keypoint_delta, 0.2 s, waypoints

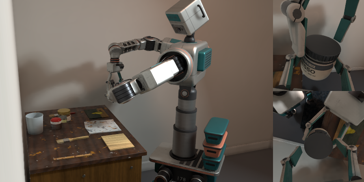R -140 530 2016, 0 100 0, -66 0 -75, 105. L -143 587 2023, -10 29 95, 99 0 11, 87. Camera 1547, 1 26 96, 100 -2 0

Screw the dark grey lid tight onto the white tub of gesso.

R500504500497500496503500503 L500499500491501499510501501
